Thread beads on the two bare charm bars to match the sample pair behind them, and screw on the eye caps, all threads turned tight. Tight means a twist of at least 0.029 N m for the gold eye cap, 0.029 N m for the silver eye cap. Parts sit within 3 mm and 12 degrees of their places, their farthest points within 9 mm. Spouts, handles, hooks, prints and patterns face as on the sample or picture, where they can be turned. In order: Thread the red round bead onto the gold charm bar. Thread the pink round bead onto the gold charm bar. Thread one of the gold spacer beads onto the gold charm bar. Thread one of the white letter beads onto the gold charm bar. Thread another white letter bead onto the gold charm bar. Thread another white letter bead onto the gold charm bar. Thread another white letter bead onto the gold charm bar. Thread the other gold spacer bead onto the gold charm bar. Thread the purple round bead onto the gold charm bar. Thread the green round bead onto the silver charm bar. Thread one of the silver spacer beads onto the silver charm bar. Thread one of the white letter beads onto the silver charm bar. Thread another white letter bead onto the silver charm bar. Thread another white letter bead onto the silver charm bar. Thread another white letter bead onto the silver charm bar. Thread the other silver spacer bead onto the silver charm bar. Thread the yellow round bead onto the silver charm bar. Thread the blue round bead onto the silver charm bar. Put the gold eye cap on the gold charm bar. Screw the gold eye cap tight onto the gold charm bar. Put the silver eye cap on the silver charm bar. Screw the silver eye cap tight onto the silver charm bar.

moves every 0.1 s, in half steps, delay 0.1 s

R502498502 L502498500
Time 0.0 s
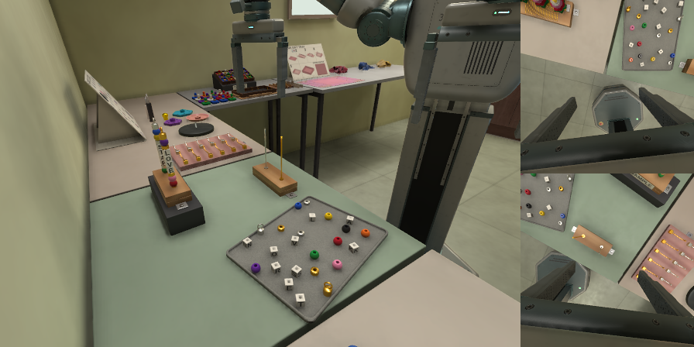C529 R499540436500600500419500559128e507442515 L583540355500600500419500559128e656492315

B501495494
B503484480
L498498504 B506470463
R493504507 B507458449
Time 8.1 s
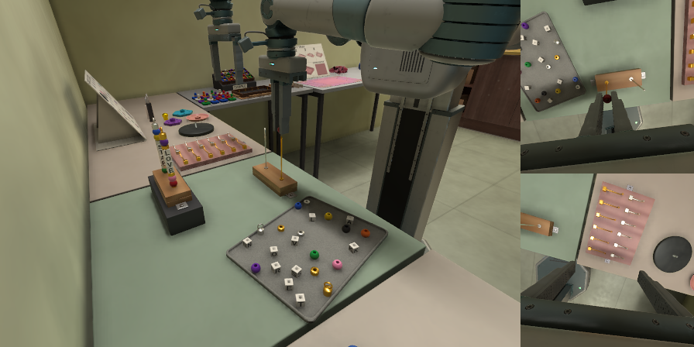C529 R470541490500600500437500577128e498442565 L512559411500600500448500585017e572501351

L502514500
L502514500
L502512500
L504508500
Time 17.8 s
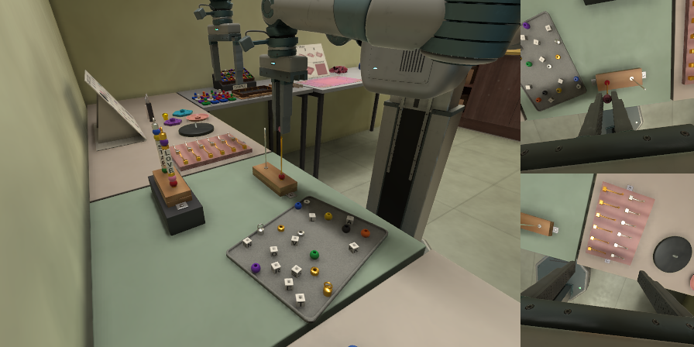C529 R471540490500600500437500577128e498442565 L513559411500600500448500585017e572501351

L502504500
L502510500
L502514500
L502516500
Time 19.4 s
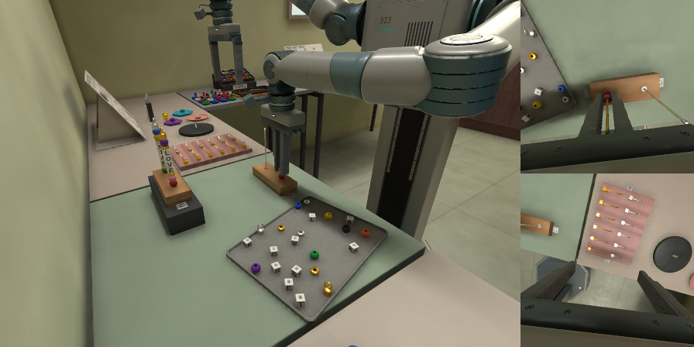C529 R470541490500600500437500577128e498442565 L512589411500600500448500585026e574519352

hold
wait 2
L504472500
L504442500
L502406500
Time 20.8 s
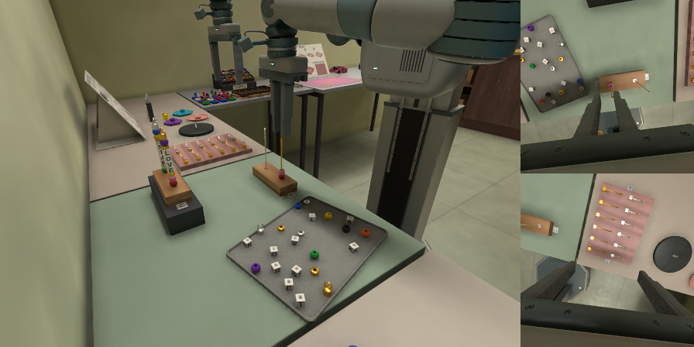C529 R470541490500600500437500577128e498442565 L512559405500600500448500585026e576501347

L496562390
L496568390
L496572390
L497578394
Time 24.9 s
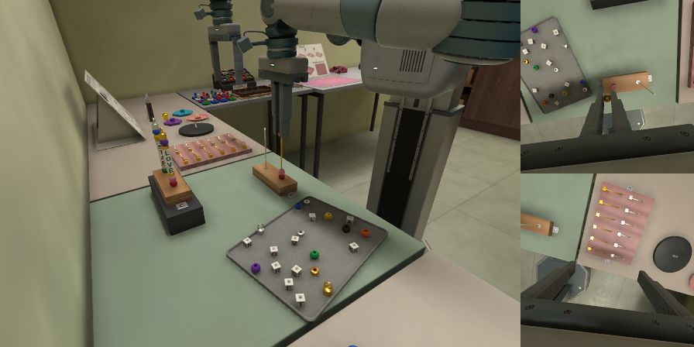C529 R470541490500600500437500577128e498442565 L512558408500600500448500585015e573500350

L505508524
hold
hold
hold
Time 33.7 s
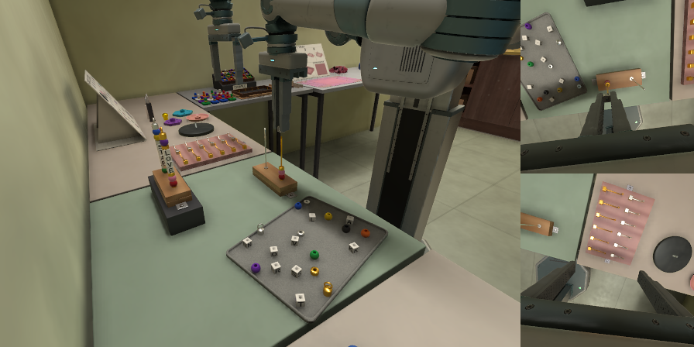C529 R470541490500600500437500577128e498442565 L512558411500600500448500586014e572500351

hold
L504504500
L504508498
L504512498
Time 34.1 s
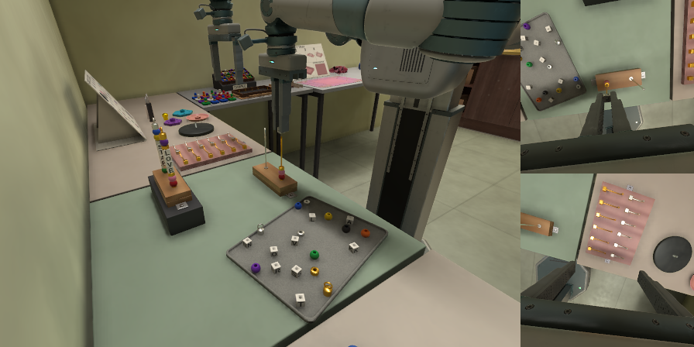C529 R470541490500600500437500577128e498442565 L512559411500600500448500586014e572501351

L502514498
L502514500
L502512500
L502508500
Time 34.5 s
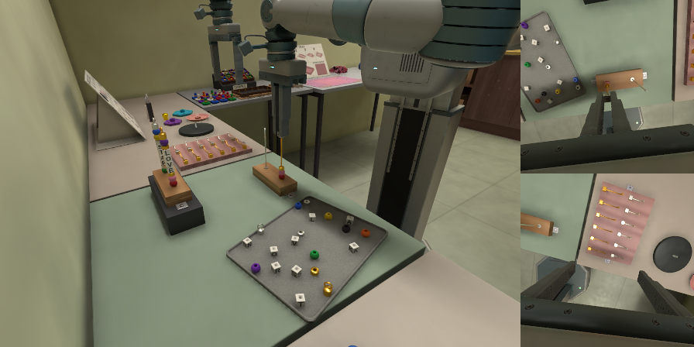C529 R470541490500600500437500577128e498442565 L512561411500600500448500586014e572502351

hold
L504500500
hold
hold
L502520500
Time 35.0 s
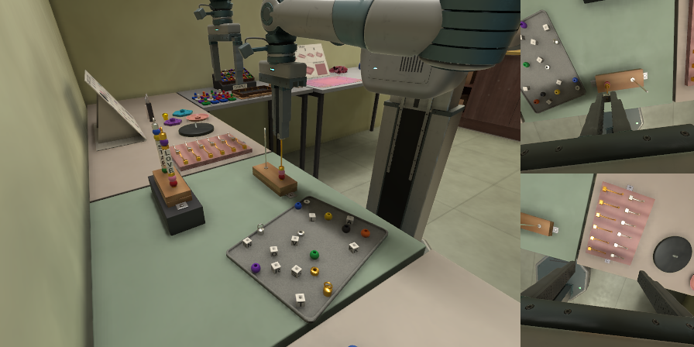C529 R470541490500600500437500577128e498442565 L512562411500600500448500586014e572503351

L502546500
L504572500
L504584500
L504580500
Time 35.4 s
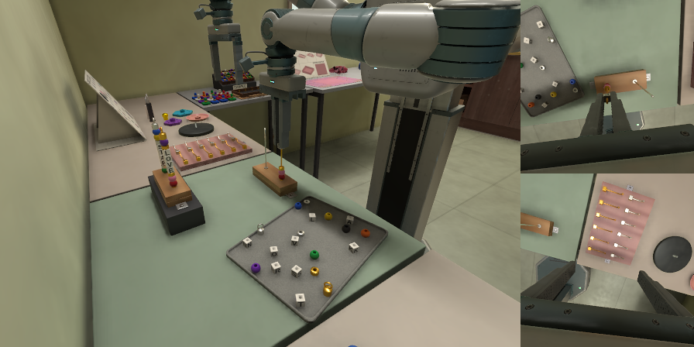C529 R470541490500600500437500577128e498442565 L512572411500600500448500586014e572509351

L502564500
L502540500
L502522500500500500512
L504510500
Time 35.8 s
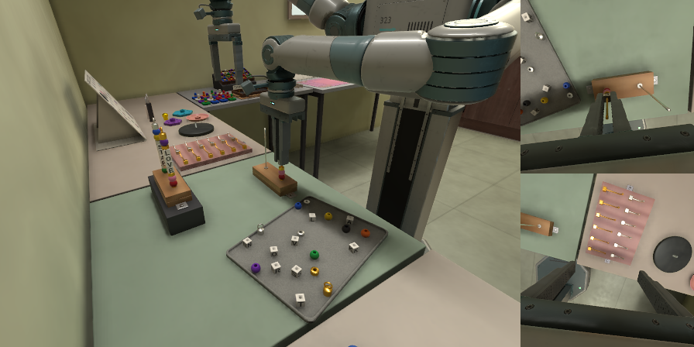C529 R470541490500600500437500577128e498442565 L512581411500600500448500585026e573514351

hold
hold
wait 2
L502470500
L502440500
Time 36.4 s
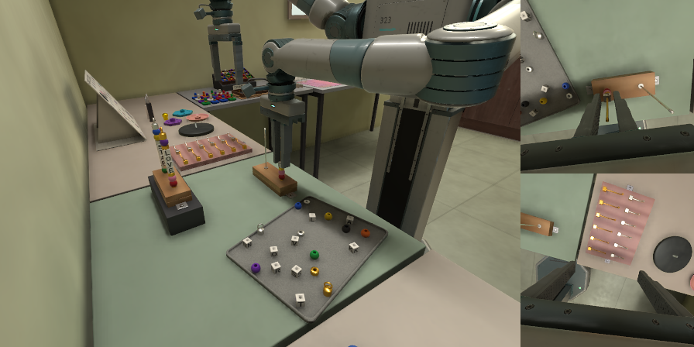C529 R470541490500600500437500577128e498442565 L512582411500600500448500585026e573514351

L502406500
L504390500
L503392494500498500500
L504412483500496500500
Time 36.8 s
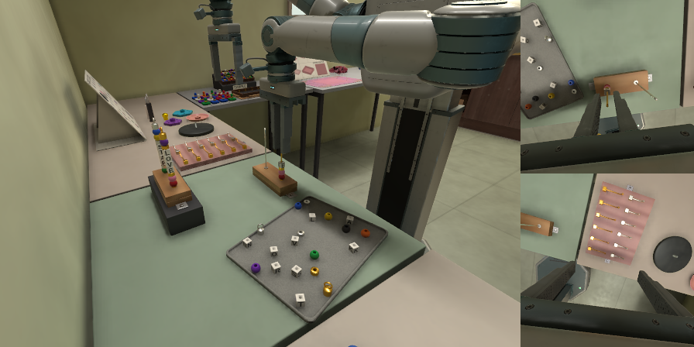C529 R470541490500600500437500577128e498442565 L512566411500600500448500585026e572504351

L505452455500488500500
L508490425500480500500
L509524398502470500500
L512544386500462500500
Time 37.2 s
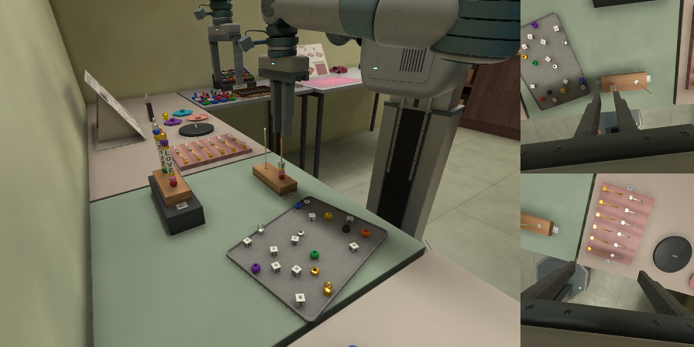C529 R470541490500600500437500577128e498442565 L513560400500600500439500579026e578501345

L512554382500454500500
L512558382500450500500
L509560380500450500500
L512564382500450500500
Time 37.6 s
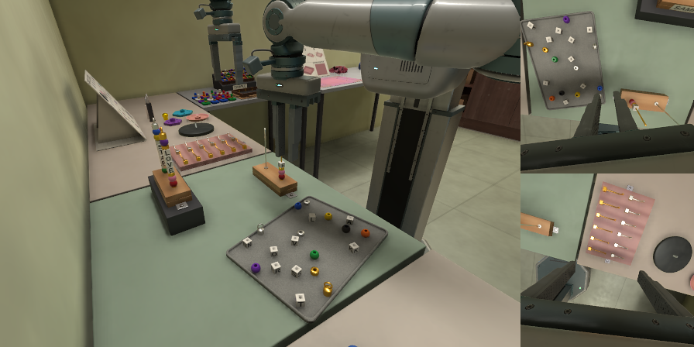C529 R470541490500600500437500577128e498442565 L514568382500600501421500562026e588507337

L510568384498452500500
L511574392498456500500
L508576409498462502500
L508574427498470502500
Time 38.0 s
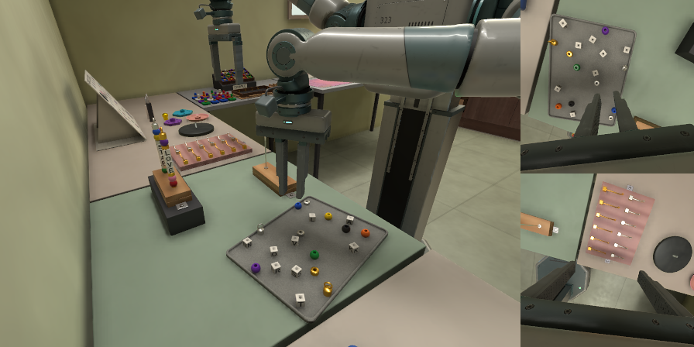C529 R470541490500600500437500577128e498442565 L516583360500600501406500535026e596514333

L505562453
L505546473498492500500
L503526492
hold
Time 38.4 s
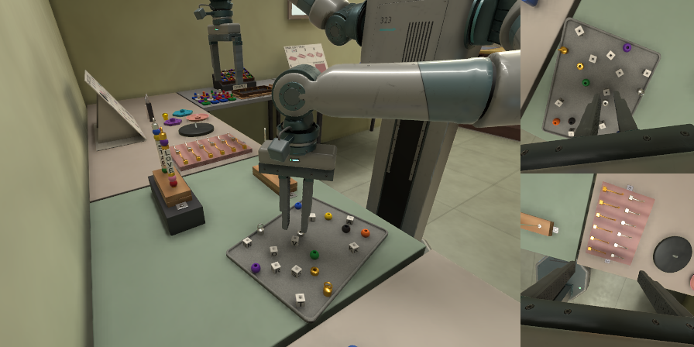C529 R470541490500600500437500577128e498443565 L516592354500600500404500527026e598519332

hold
hold
L502508500
L502520500
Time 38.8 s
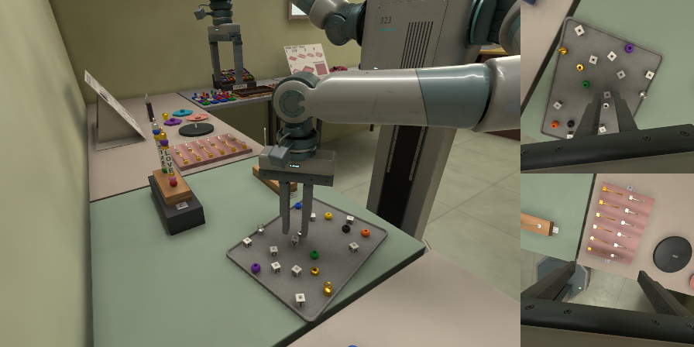C529 R470541490500600500437500577128e498442565 L516593354500600500404500527026e598519332

L502528500
L502530500
L504526500
L504520500
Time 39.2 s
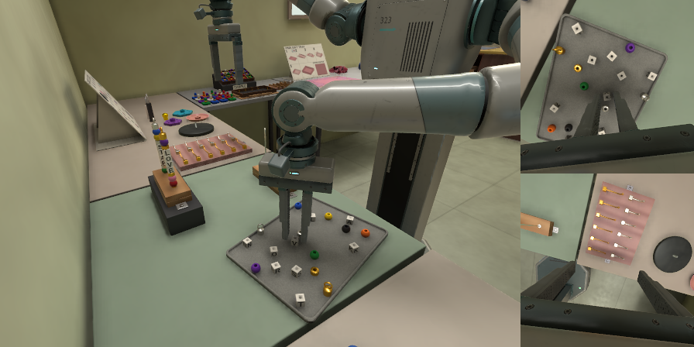C529 R470541490500600500437500577128e498442565 L516598354500600500404500527026e598522333

hold
L502502500500500502484
hold
hold
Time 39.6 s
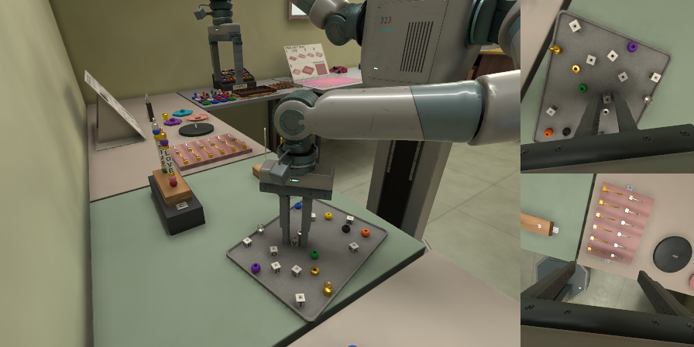C529 R470541490500600500437500577128e498442565 L516599354500600500404500527014e599523333

hold
L502494500
L502476500
L502450504500502500500
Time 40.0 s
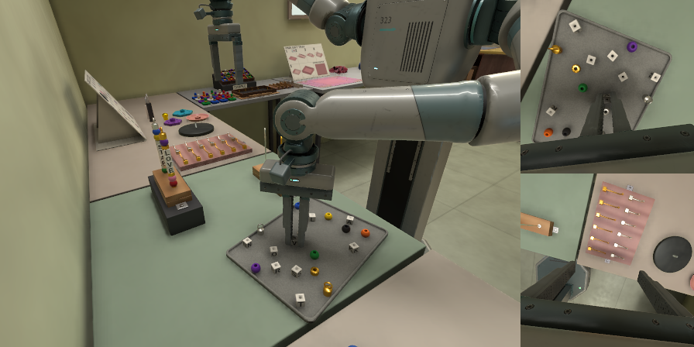C529 R470541490500600500437500577128e498442565 L516597354499600500404500527014e599522333

L501422524500510500500
L499404550500522500500
L498402577500532498500
L496408595500540498500
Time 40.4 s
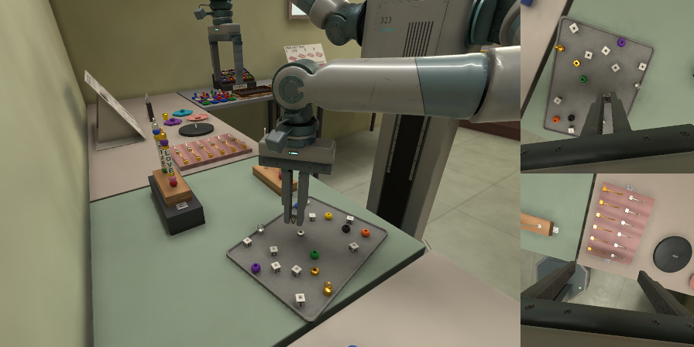C529 R471541490500600500437500577128e498442565 L515584361499600500407499537014e596515333

L495418607502546498500
L494426615502548500500
L496430617502550500500
L497432619500548500500
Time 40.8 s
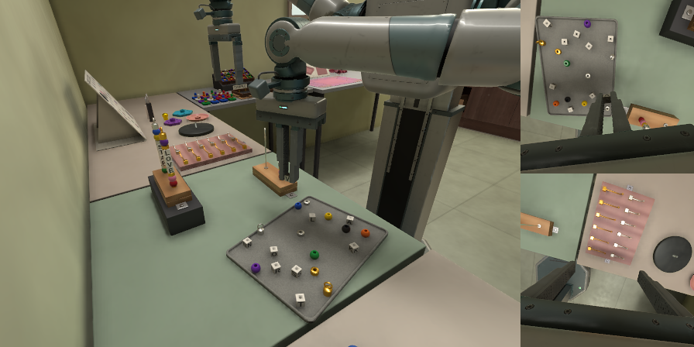C529 R470541490500600500437500577128e498442565 L514569383500600500424500565014e588508337

L497434619500548500500
L497436619500544500500
L496446611502538500500
L496460599502530500500
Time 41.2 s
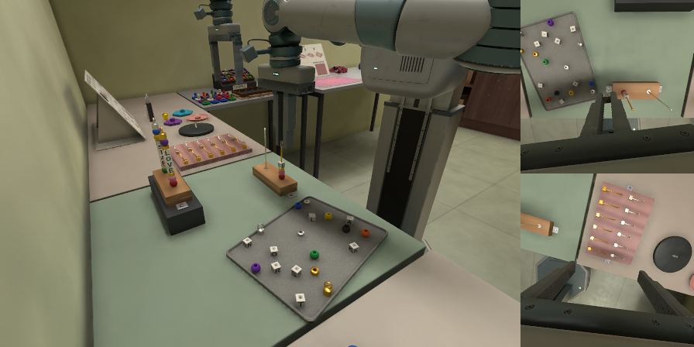C529 R470541490500600500437500577128e498442565 L513559403500600500443500582014e577501346

L498484573502518500500
L501504546
hold
hold
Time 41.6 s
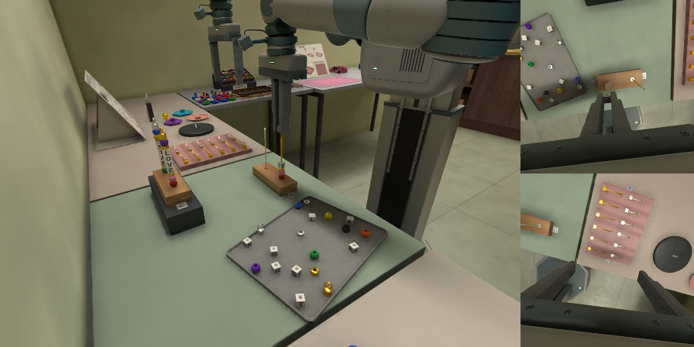C529 R470541490500600500437500577128e498442565 L512559411500600500448500585014e572501351

hold
L502500500500502500500
hold
hold
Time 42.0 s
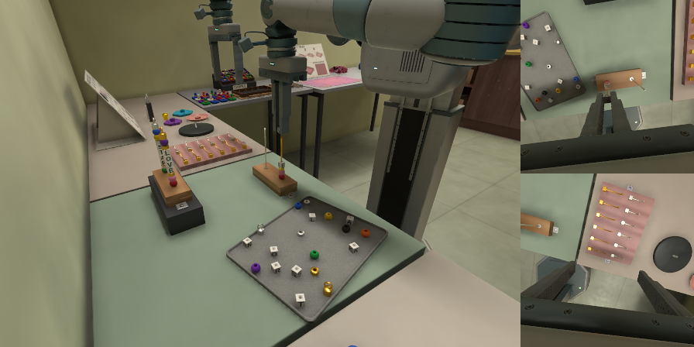C529 R470541490500600500437500577128e498442565 L512559411500600500448500586014e572501351

L504504500
L504508500
L504512500
L502514500
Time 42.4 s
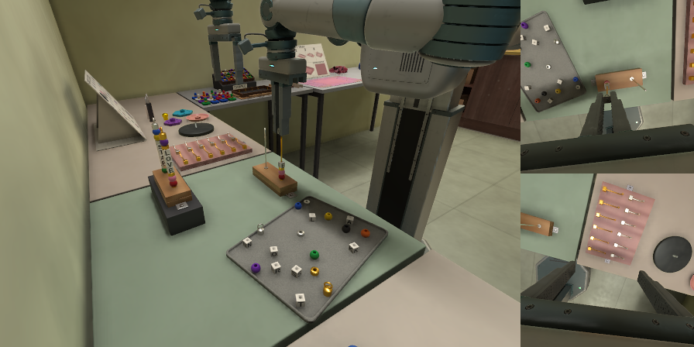C529 R470541490500600500437500577128e498442565 L512560411500600500448500586014e572502351

L502514500
L502512500
hold
L504502500
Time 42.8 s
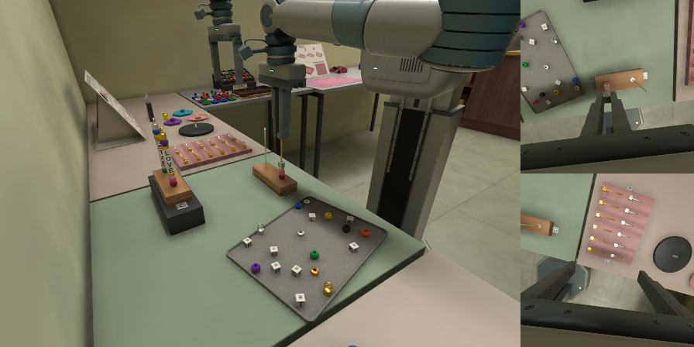C529 R470541490500600500437500577128e498442565 L512563411500600500448500586014e572503351

hold
hold
L502518500
L502540500
L502562500
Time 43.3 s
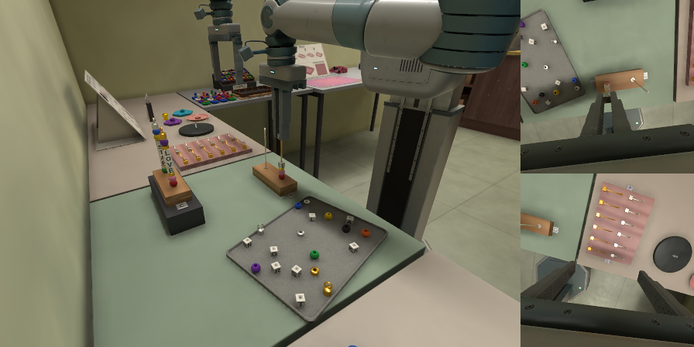C529 R470541490500600500437500577128e498442565 L512565411500600500448500586014e572505351

L504570500
L504564500
L504550500
L502532500
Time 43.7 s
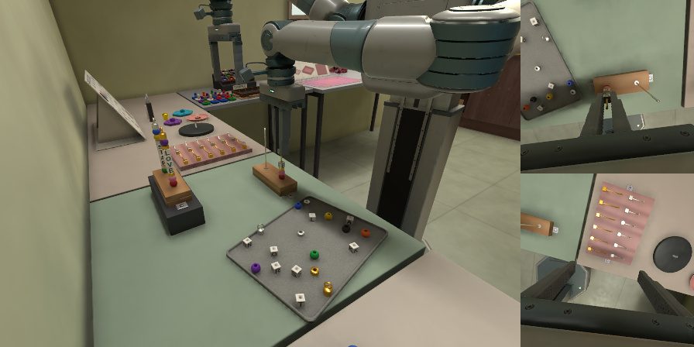C529 R470541490500600500437500577128e498442565 L512577411500600500448500586014e573512351

L502518500500500502512
hold
hold
hold
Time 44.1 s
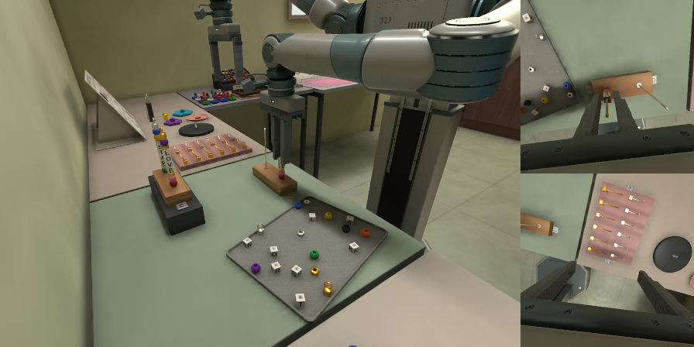C529 R470541490500600500437500577128e498442565 L512580411500600500448499586026e573514351

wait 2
L502470500
L502438500
L502404500
L502392498500498500500
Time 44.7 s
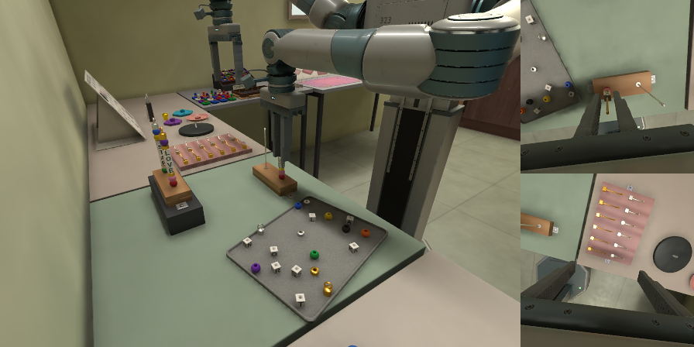C529 R470541490500600500437500577128e498442565 L512571411499600500448499586026e573508351

L502402486500494500500
L501428468500488500500
L497470434500476498500
L492508404500462498500
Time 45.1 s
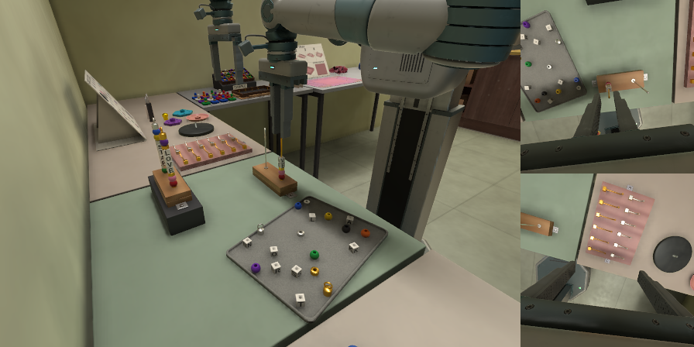C529 R470541490500600500437500577128e498442565 L512558408499600500444499583026e574500348

L490534384500450500500
L489548376500440500500
L489554374500432500500
L489554374500428500500
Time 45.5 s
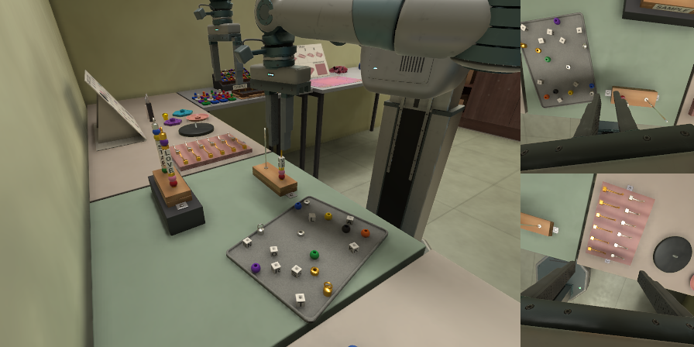C529 R470541490500600500437500577128e498442565 L510564388500600501422500562026e582505341

L489556374498428502500
L489558374498430502500
L489564376498432500500
L490568384498436500500
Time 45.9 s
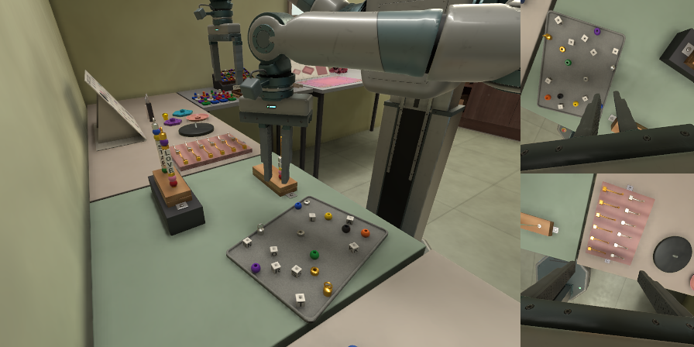C529 R470541490500600500437500577128e498442565 L507576363500600501402500519026e588510337

L491574400498446500500
L493574418498458502500
L496564448498474502500
L499548472
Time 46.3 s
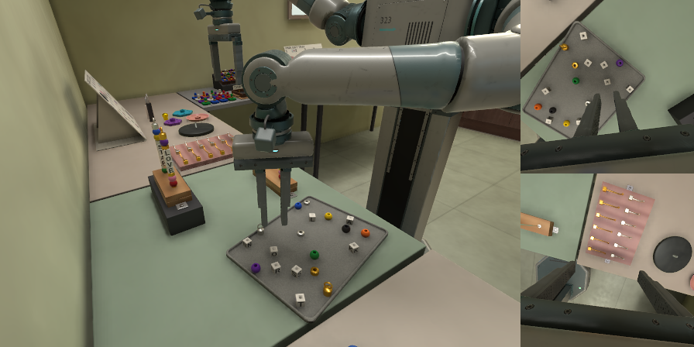C529 R470541490500600500437500577128e498442565 L505587349500600501400500492026e590517337

L501526490
hold
hold
hold
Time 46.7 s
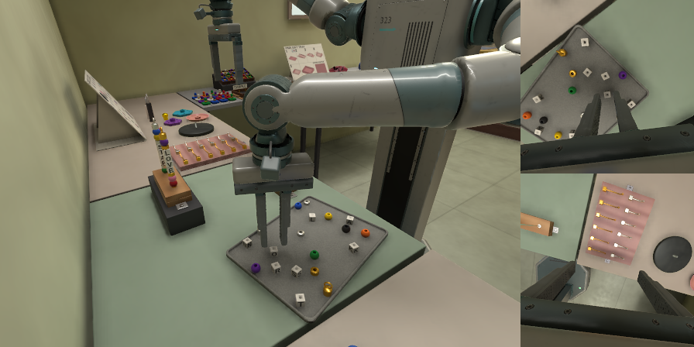C529 R470541490500600500437500577128e498442565 L505592347500600500401500489026e590518337

L502510500
L502520500
L502530502
L502530500
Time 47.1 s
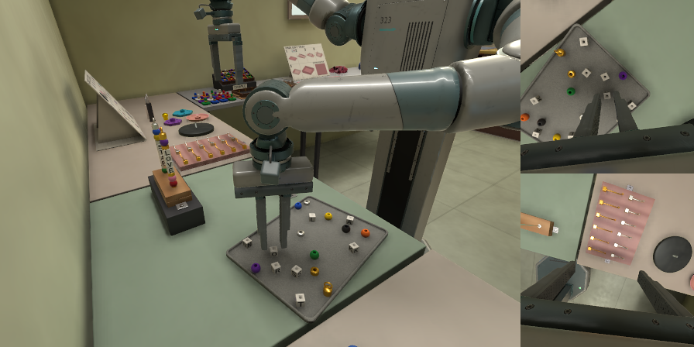C529 R470541490500600500437500577128e498442565 L505596347500600500401500489026e590520338

L502526500
L502518500
L502510500
L504504500500500500484
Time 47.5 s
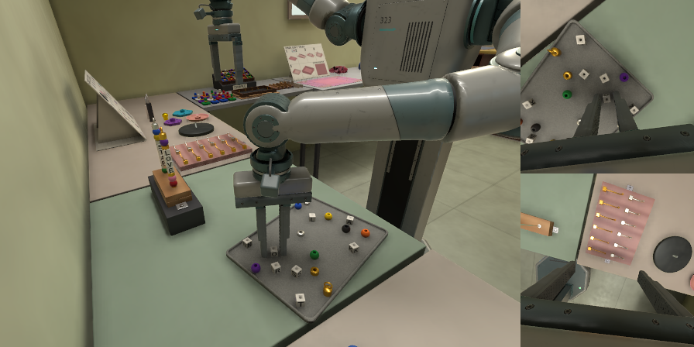C529 R470541490500600500437500577128e498442565 L505600347500600500401500489026e589522339

hold
hold
hold
L502494500
L502476502
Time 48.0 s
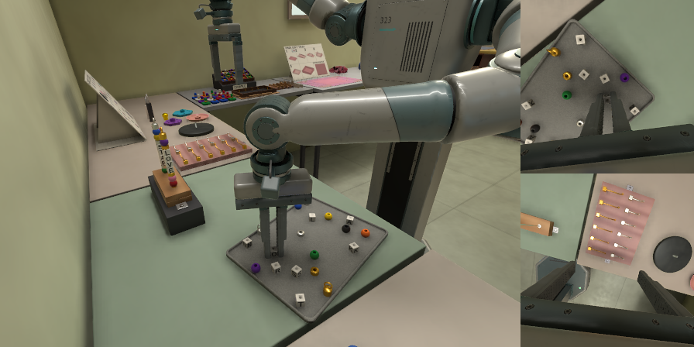C529 R470541490500600500437500577128e498442565 L505600347500600500401500489014e589522339

L502452504500502500500
L504426522500512500500
L507410544500526500500
L511408569500540500500
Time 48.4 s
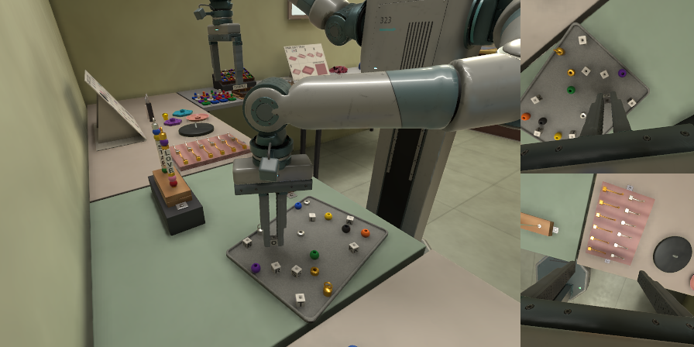C529 R470541490500600500437500577128e498442565 L505587351500600499400500498014e590517337

L514414589502550500500
L515424603502556500500
L516432609502560500500
L516438615500564500500
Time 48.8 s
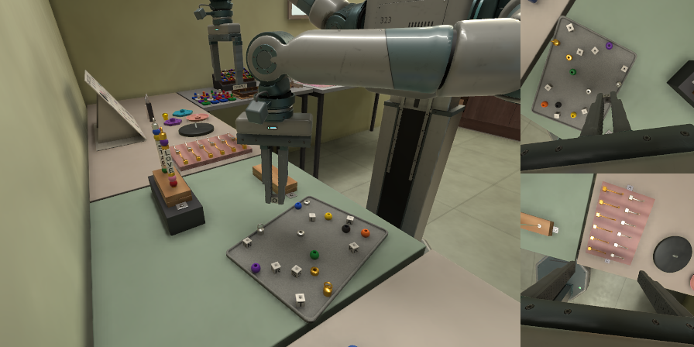C529 R470541490500600500437500577128e498442565 L507574369499600500405499532014e588510338

L516440615500566498500
L516442617500566498500
L518444617502564498500
L518444617502560500500
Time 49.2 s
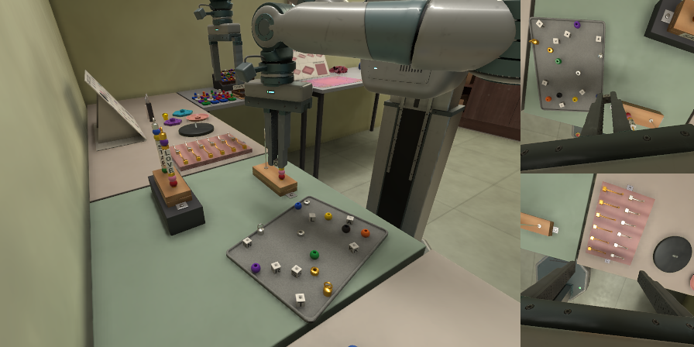C529 R470541490500600500437500577128e498442565 L510564390500600500425500566014e581504342

L518446615502556500500
L515456605500546500500
L514470593500536500500
L511490567500522500500
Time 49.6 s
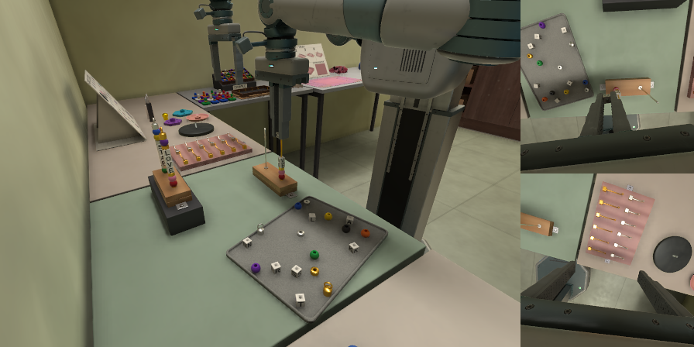C529 R470541490500600500437500577128e498442565 L512558407500600499446500584014e574500349

L508506541
L506510519502504500500
hold
hold
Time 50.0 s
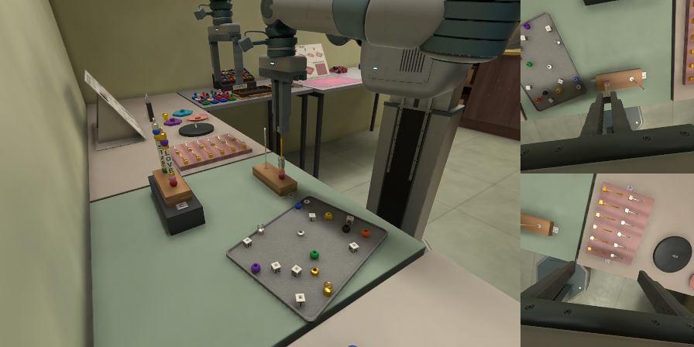C529 R470541490500600500437500577128e498442565 L512559411500600500448500586014e572501351

hold
hold
L502504500
L502510498
L504514498
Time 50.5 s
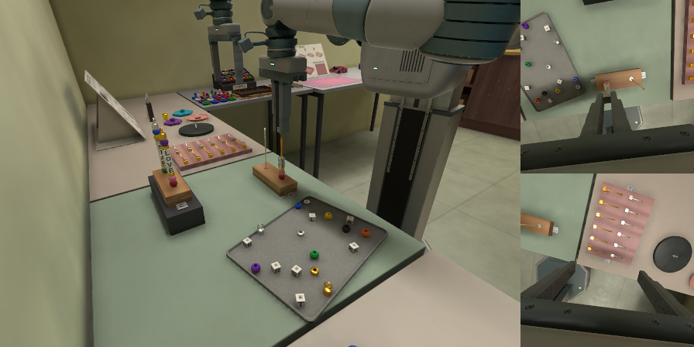C529 R470541490500600500437500577128e498442565 L512560411500600500448500586014e572501351

L504514498
L504514500
L502512500
L502508500
